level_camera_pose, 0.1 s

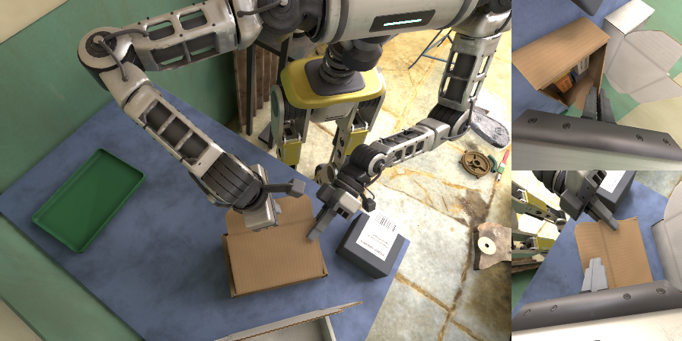R 59 603 203, 42 91 7, 18 0 -98, 0. L 150 674 170, -58 42 -70, 9 -82 -56, 4. Base. Camera 802, 3 90 44, 100 -3 0
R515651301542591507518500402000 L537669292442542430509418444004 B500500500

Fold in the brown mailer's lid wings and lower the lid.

R514651301542591507518500402000 L536669292441541430510418443000
